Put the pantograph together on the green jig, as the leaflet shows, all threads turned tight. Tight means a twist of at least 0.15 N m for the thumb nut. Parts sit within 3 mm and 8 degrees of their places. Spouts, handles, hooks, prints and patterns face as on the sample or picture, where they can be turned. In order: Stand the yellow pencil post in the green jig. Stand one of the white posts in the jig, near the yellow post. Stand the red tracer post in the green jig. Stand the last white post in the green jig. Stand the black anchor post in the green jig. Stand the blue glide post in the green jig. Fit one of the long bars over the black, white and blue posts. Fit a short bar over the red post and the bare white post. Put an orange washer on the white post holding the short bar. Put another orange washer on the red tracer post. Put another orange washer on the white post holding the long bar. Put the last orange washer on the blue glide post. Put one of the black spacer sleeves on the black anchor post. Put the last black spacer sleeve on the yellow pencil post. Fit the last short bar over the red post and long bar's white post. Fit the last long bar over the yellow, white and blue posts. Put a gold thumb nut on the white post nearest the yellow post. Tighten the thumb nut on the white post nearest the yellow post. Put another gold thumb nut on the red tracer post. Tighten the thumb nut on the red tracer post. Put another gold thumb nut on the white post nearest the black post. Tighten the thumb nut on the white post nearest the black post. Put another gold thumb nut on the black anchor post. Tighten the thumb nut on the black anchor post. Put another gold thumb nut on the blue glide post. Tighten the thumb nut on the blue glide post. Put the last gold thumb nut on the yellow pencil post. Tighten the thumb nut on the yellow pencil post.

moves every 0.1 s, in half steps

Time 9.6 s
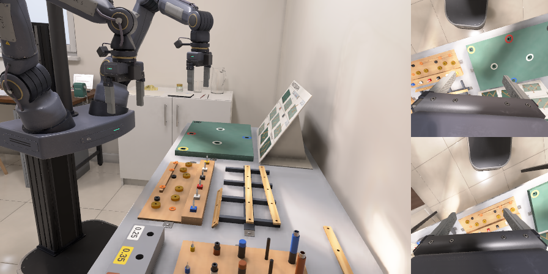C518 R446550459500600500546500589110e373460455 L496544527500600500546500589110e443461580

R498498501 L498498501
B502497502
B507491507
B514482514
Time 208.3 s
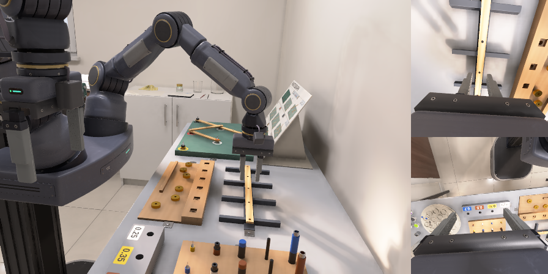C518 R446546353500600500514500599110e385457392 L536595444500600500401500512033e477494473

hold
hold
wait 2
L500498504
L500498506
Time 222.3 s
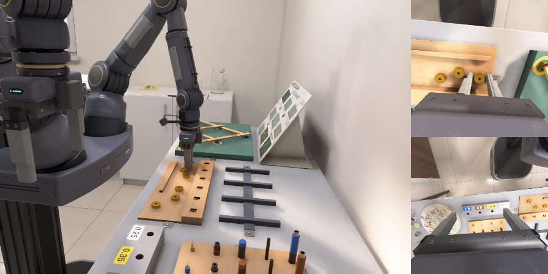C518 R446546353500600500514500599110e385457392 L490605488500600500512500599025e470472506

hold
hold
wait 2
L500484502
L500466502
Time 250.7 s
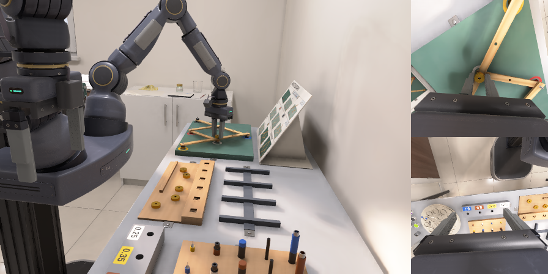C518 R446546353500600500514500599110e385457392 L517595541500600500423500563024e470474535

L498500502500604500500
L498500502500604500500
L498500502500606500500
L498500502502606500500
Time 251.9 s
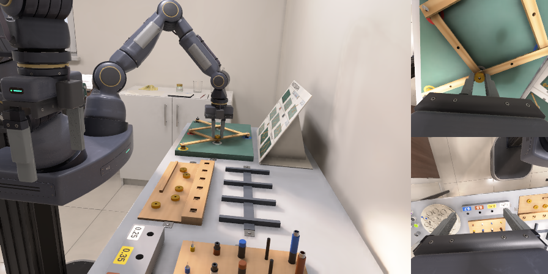C518 R446546353500600500514500599110e385457392 L517595541500600500600500497024e464479554

L498498500500606500500
L498500500500602500500
L498500500500588500500
L498498500500566500510
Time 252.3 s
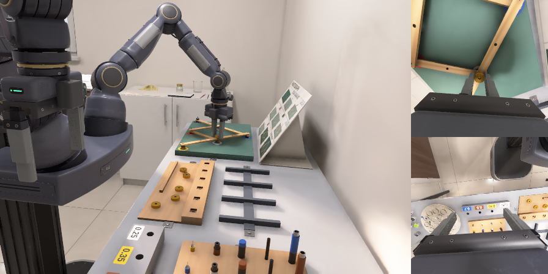C518 R446546353500600500514500599110e385457392 L517596541500600500575500433024e463482559

L498498500500536500508
hold
hold
L498500500500496500500
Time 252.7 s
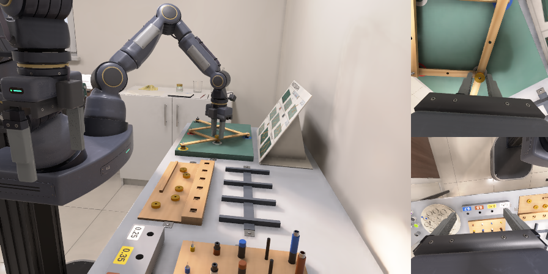C518 R446546353500600500514500599110e385457392 L516595541500600500568500426032e463483560

L498500500500474500500
L500498500500446498500
L500498500500422498500
L498498500500406500500
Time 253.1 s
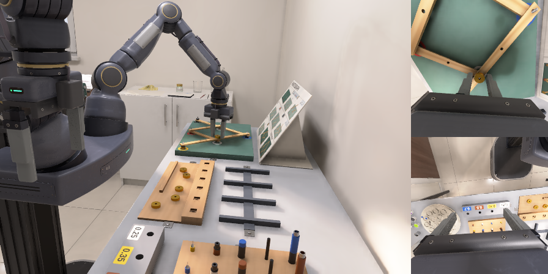C518 R446546353500600500514500599110e385457392 L517596541500600500593500464032e464481557

L498498500500396500500e504492482
L498498500500396500500
L498500500498394500500
L498498500500396500500
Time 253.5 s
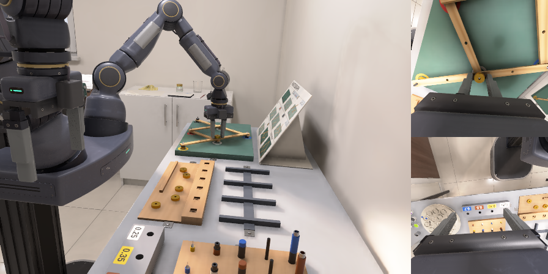C518 R446546353500600500514500599110e385457392 L517596541500600500591500541032e465479553

L498498500500396500500
L498498500500394500500
L498500502500394500500
L500498500500396500500
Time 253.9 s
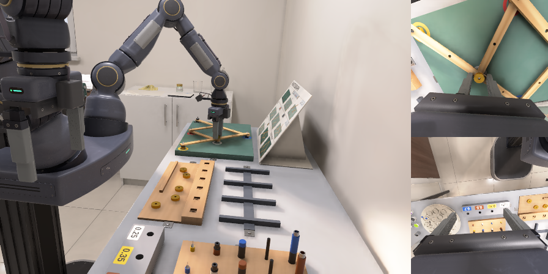C518 R446546353500600500514500599110e385457392 L517596541500600500544500590032e466477547

L498498500500394500500
L498498500500396500500
L498500500500394500500
L498500500500394500500
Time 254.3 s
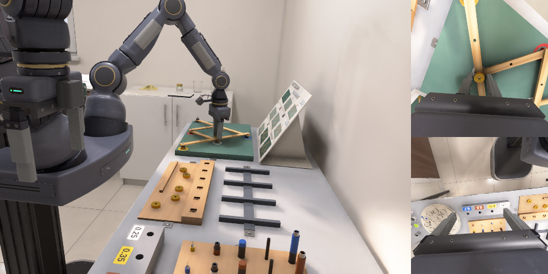C518 R446546353500600500514500599110e385457392 L517596541500600500457500590032e468475540

L498498500500396500500
L498498500500396500500
L498500500500396500500
L498500500500396500500
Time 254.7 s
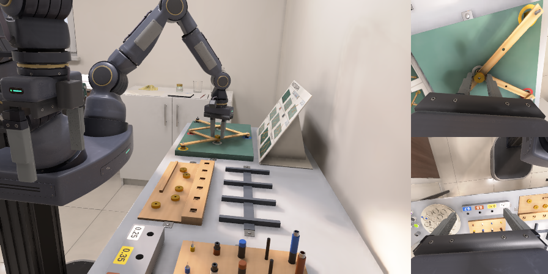C518 R446546353500600500514500599110e385457392 L516596541500600500405500532032e470474533

L498498500500398498500
L498498500500396498500
L498498500500396500500
L498500500500396500500
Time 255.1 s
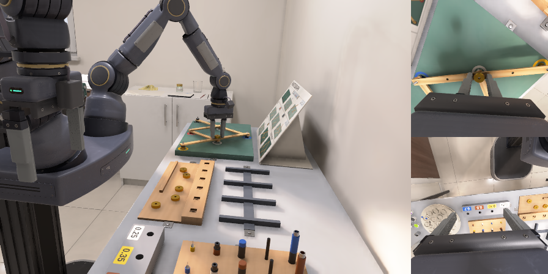C518 R446546353500600500514500599110e385457392 L516595541500600500406500465032e472474524

L500500502500396500500
L498500502500400500500
L498498500500412500500
L498498500500434500500
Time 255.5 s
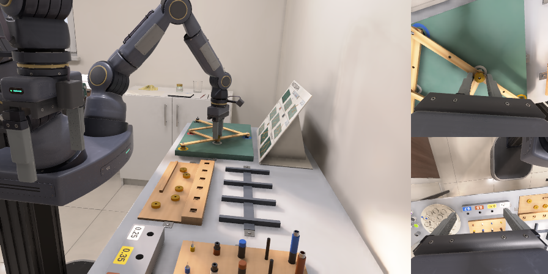C518 R446546353500600500514500599110e385457392 L517596541500600500454500411032e475476516

L498498502500462500500
hold
L498500500
L498500500500500500468
hold
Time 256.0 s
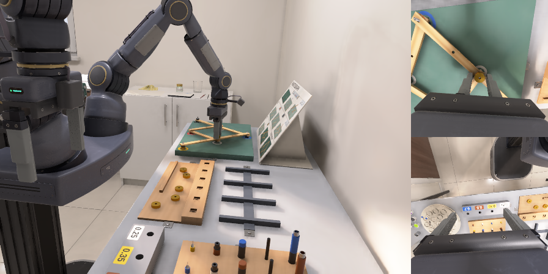C518 R446546353500600500514500599110e385457392 L516596541500600500470500405032e475476514

hold
hold
hold
hold
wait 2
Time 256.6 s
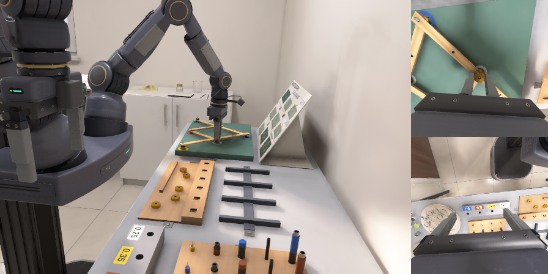C518 R446546353500600500514500599110e385457392 L516596541500600500470500405024e475476514

L500498500500526500500
L498498500500554500500
L498498500498576498500
L498498500498594498500e489492548
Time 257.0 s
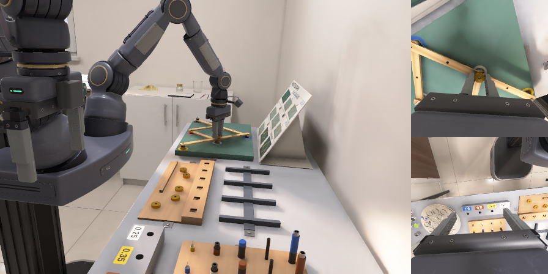C518 R446546353500600500514500599110e385457392 L517596541500600500431500427024e474475518

L498498500500602500500
L498498500500600500500
L498500500500598500500
L498500500500598500500
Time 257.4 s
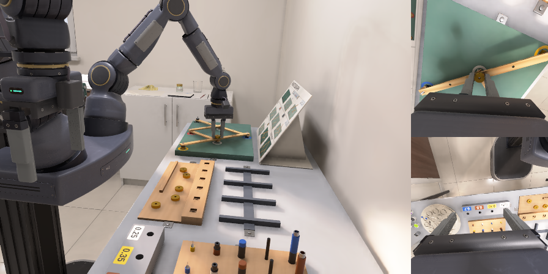C518 R446546353500600500514500599110e385457392 L517596541501600500400501494024e472474527

L498498500500602502500
L498498500500602502500
L498500500500600500500
L496500500500600500500
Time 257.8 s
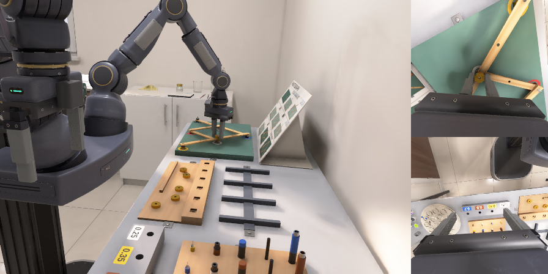C518 R446546353500600500514500599110e385457392 L517596541500600500424500565024e470474534

L496500500500598500500
L498500502500600502500
L498500502500600502500
L498498502500600500500
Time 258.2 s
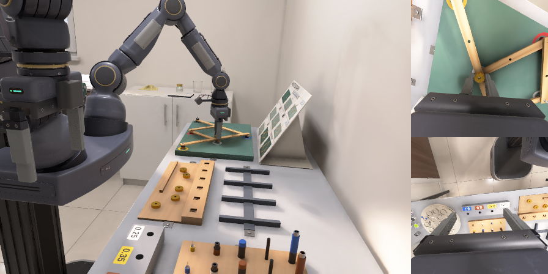C518 R446546353500600500514500599110e385457392 L517596541500600500491500600024e468475541

L498498502500600500500
L498500502502598500500
L498500502502600500500
L498500502500600500500
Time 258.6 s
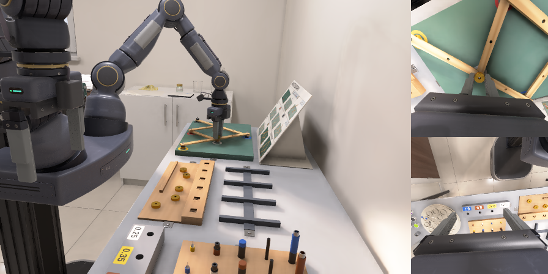C518 R446546353500600500514500599110e385457392 L517596541500600500562500579024e467477547

L498500502500600500500
L498500502500600498500
L498500502500600498500
L498500502502598498500
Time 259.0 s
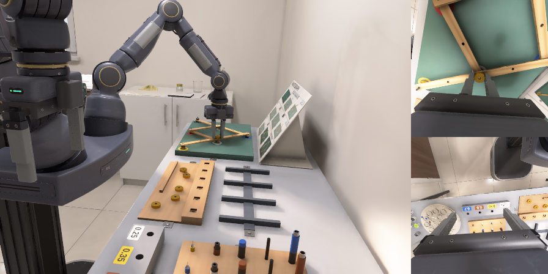C518 R446546353500600500514500599110e385457392 L517596541500600499597500525024e465479553

L498500502502586500500
L498500502500570500500
L498500500500564500500
L498500498500562500500
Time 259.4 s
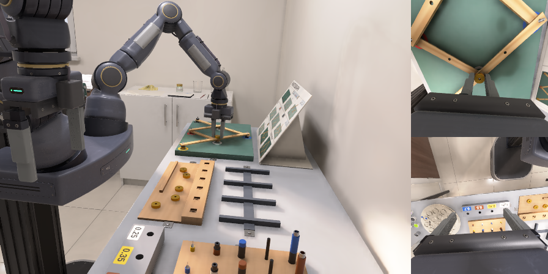C518 R446546353500600500514500599110e385457392 L517596542500600500592500462024e464481557

L498500498500560500500e496512520
L496500500500558500500
L496500500500546500500
L498500500500530500500
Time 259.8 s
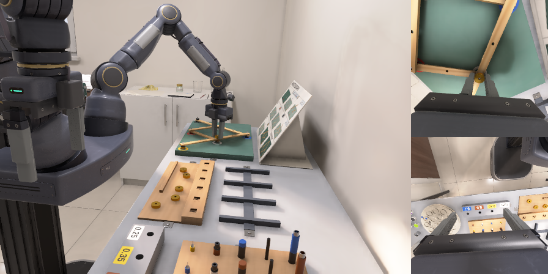C518 R446546353500600500514500599110e385457392 L517596541500600500572500431024e463483560

L498500500500522500500
L498500500500522500500
L498500500500522500500
L498500500500520500500
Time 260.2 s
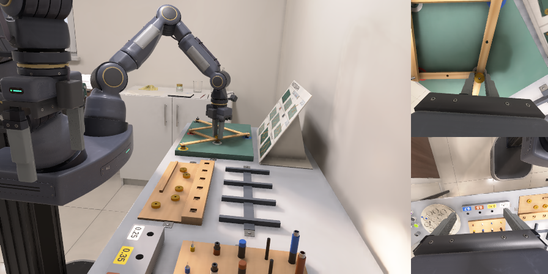C518 R446546353500600500514500599110e385457392 L517596541500600500561500421024e463484561

L498500500500512500500
L498498500500492500500
hold
hold
